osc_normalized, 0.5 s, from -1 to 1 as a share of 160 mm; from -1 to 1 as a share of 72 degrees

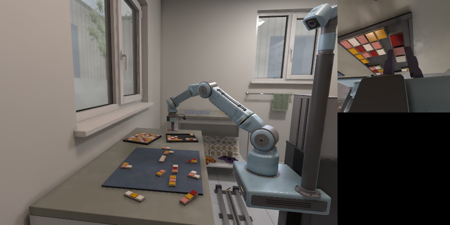R 575 -375 62, -1 0 -100, 12 -99 0, 23. Base. Camera 413 978 386, 14 -98 -15, -99 -14 1

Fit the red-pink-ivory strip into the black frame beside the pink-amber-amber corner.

[0.016, -0.082, -0.124, 0.002, 0.001, 0.035, 0.51, 0.000, 0.000, 0.000]
